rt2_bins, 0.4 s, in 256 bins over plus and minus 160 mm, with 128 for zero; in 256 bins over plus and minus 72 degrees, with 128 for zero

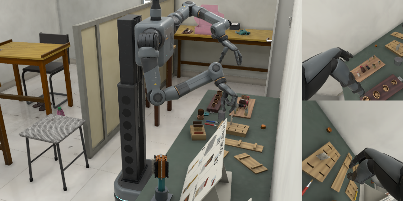R 504 -224 146, -9 -41 -91, 98 -21 -1, 6, tips 17 31 124, 25 62 125, 6 44 75, -13 40 66. L 472 192 284, -3 -16 -99, -98 18 0, 96, tips 17 13 122, 29 -106 123, 6 -107 125, -18 -107 121. Base. Camera 583 -1856 885, -27 88 -39, 96 29 -1

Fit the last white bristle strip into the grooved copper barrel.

0 145 178 107 128 127 130 240 128 128 128 128 128 128 128 128 128 128 128 128 128 128 128 128 128 128 0 128 128 128 128 128 128 128 128 128 128 128 128 128 128 128
